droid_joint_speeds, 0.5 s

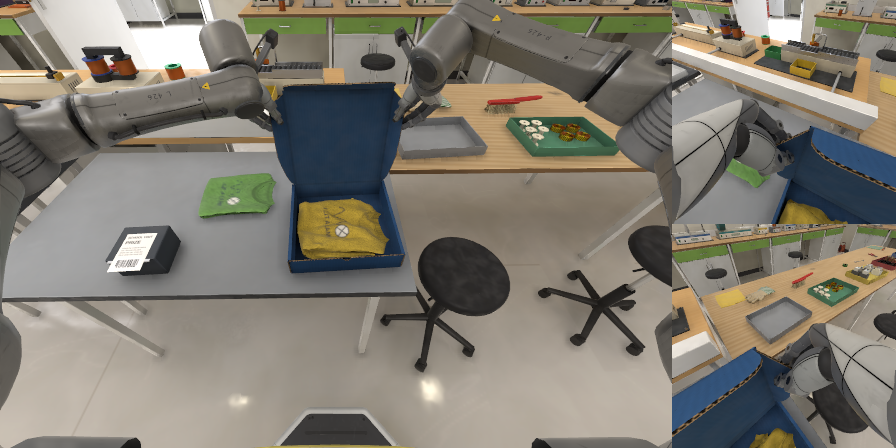R joints 84 51 -66 79 -119 76 -67, 789 -162 289, 31 43 -84, 59 -79 -18, 0, tips 18 45 134, 27 58 135, 6 59 135, -12 50 129. L joints 77 52 -68 101 54 -78 127, 778 153 288, 25 -47 -85, -68 -71 19, 0, tips 17 -43 134, 27 -56 135, 7 -58 134, -12 -56 131. Torso joints 727. Base. Head 0 49. Camera 136 0 622, 66 0 -75, 0 -100 0

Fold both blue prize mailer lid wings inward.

[0.02, -0.02, -0.01, 0.05, -0.02, 0.09, 0.14, 1.00, 0.000, 0.000, 0.000, 0.000, 0.000, 0.000, 0.000, 0.000, 0.000, 0.000, 0.000, 0.000, -0.01, 0.01, 0.01, -0.05, 0.03, 0.06, -0.11, 1.00, 0.002, 0.001, 0.000, -0.001, 0.004, -0.003, 0.000, 0.000, 0.000, 0.000, 0.000, 0.000, 0.000, 0.000, 0.000, 0.000, 0.00, 0.00]
